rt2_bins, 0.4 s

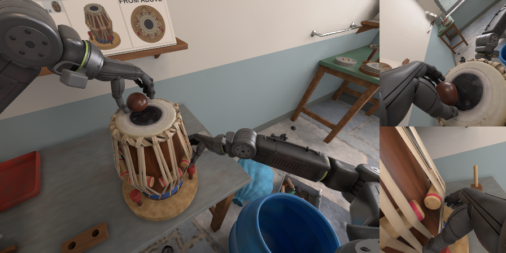R 466 -85 848, -11 81 -57, 99 14 1, 81, tips 13 -11 103, 18 89 104, 3 90 105, -10 90 102, -24 88 85. L 472 19 1072, 7 -12 -99, -50 86 -14, 56, tips 13 -5 104, 18 -73 105, 3 -73 106, -11 -73 102, -23 -75 92. Base. Head -14 43. Camera 134 -21 1287, 71 -18 -68, -24 -97 0

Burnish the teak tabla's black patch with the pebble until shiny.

0 128 128 128 128 128 128 0 128 128 128 128 128 128 128 128 128 128 128 128 128 128 128 128 129 129 128 128 128 80 128 128 128 128 128 128 128 128 128 128 128 128 128 128 128 128 128 128 128 128
